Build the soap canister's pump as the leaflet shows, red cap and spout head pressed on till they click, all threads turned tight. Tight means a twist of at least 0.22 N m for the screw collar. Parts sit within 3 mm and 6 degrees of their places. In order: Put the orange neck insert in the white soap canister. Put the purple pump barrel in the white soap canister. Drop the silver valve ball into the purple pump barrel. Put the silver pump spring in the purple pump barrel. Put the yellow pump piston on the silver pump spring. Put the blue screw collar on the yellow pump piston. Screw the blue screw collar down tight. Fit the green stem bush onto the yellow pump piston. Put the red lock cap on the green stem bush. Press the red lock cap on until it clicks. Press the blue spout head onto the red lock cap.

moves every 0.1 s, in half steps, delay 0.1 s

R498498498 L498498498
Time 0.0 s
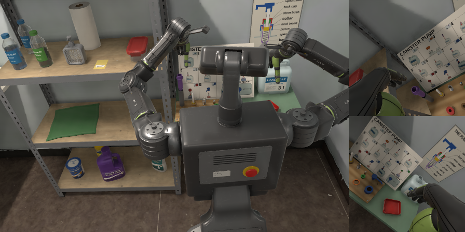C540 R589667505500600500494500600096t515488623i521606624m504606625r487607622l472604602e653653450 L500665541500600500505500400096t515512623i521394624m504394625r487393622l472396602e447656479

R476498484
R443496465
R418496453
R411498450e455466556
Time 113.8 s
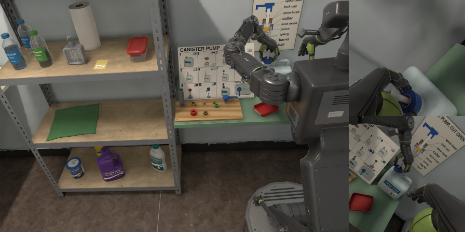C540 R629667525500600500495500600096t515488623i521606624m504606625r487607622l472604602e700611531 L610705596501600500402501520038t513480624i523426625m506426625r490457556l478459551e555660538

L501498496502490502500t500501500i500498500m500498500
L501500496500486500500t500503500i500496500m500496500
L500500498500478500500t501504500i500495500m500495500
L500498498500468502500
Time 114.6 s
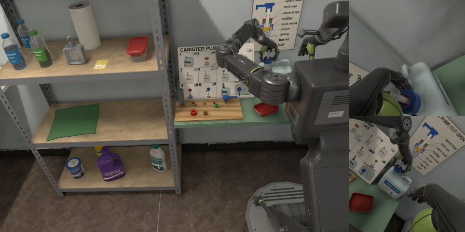C540 R629667525500600500495500600096t515488623i521606624m504606625r487607622l472604602e700611531 L610705596499600500402499480049t513485624i524421626m506421625r490457557l478459552e543660533

L503496496500422498500r500501504l500501503
L503498496500424500500t501500500r499499503l500500502e489456490
L502496498500424500500r500500502l500500502e505446497
L502496498500426498500r500500502
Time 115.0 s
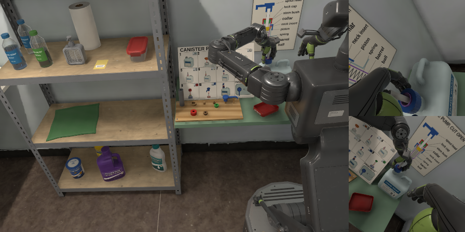C540 R629667525500600500495500600096t515488623i521606624m504606625r487607622l472604602e700610531 L610705596499600500430499429050t514486624i524421626m506421625r490459563l478461556e536650529

L504496499500422498500l501500502e527466510
L502498498498414500500r500501501l501500502
L502498498500406500500r500501501e559476525
L502498498500400500500r500501501l500500501
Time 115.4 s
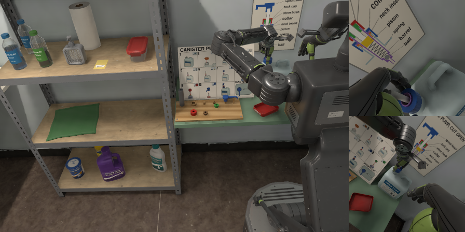C540 R629667525500600500495500600096t515488623i521606624m504606625r487607622l472604602e700611531 L610705596500600499481499402050t515486624i524421626m506421625r490459565l479461559e541643531

L502498498500396500500
L502498498498394502500e596500531
L502498498498394502500
L501498496498394502500
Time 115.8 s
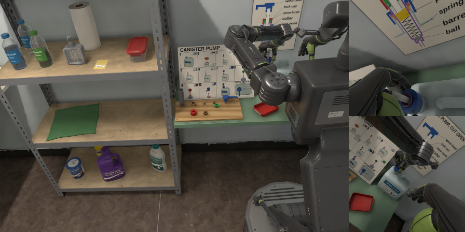C540 R629667525500600500495500600096t515488623i521606624m504606625r487607622l472604602e700611531 L610705596501600500553499415050t515486624i524421626m506421625r490460566l479461560e558641537

L501500494498404500500e589520516
L501500494498442500500
hold
hold
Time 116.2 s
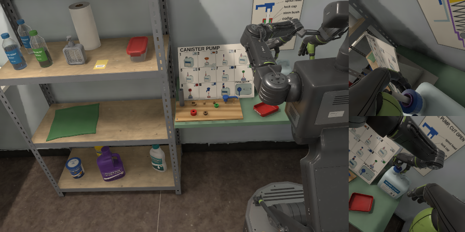C540 R630667525500600500495500600096t515488623i521606624m504606625r487607622l472604602e700611531 L611705596501600500593499464050t515486624i524421626m506421625r490460566l479461560e574644540

L501498496500500500500
hold
L500498498
hold
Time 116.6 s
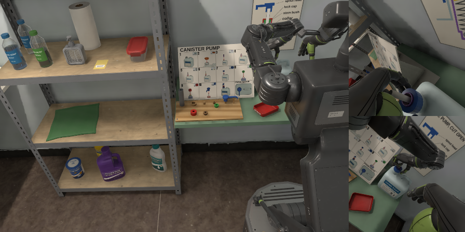C540 R629667525500600500495500600096t515488623i521606624m504606625r487607622l472604602e700611531 L611705596501600500594499465050t515486624i524421626m506421625r490460566l479461560e575644540

hold
L498498500
hold
L498498498
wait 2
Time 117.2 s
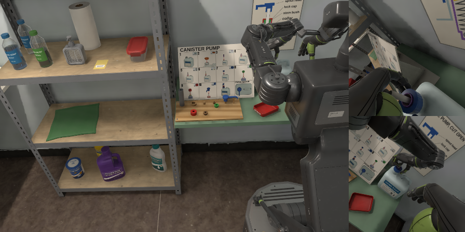C540 R629667525500600500495500600096t515488623i521606624m504606625r487607622l472604602e700611531 L610705596501600499594499465050t515486624i524421626m506421625r490460566l479461560e574644540

Lt500499500i500501500m500501500
L498498498500502500500t500488500i500512500m500512500
L498498498500506500500
L500498498500512500500t500489500i500512500m500512500
L500498498500516500500t501495499i499502499m500500499
